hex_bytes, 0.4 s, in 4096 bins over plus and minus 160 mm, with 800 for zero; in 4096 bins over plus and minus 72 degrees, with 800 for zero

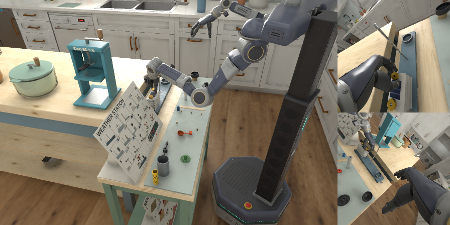R 197 587 1578, -17 99 -3, -97 -17 -19, 96, tips 15 -12 123, 21 106 124, 4 106 125, -13 107 122, -28 104 102. L -103 786 1266, 1 100 0, 29 0 -96, 25, tips 16 -27 125, 24 -67 126, 6 -66 125, -10 -43 56, -22 -42 51. Base. Camera 1705, -1 61 80, 100 2 0

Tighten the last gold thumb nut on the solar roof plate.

8007FB7FE80080080000080080080080080080080080080080080080080080080080F7F98088057FA336AF07FC8158008008008008007E97FF80383C8567FA81783A800800800
